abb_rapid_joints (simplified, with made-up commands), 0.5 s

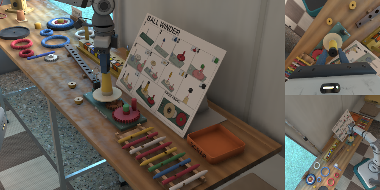R joints -5 17 93 0 71 18, 567 42 153, -1 1 -100, 24 97 0, 39. Torso joints 322. Base. Camera 536 -1147 745, 11 85 -51, 99 -13 0
MoveAbsJ [-4.6,16.6,93.3,0.4,70.7,18.4], v10, fine, tool0;
g_MoveTo 38.7;
Set_torso [321.6];
Set_base [0.0,0.0,0.0];

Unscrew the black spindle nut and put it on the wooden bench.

MoveAbsJ [-4.5,16.6,93.4,0.5,70.6,81.5], v10, fine, tool0;
Set_base [0.3,0.0,0.0];
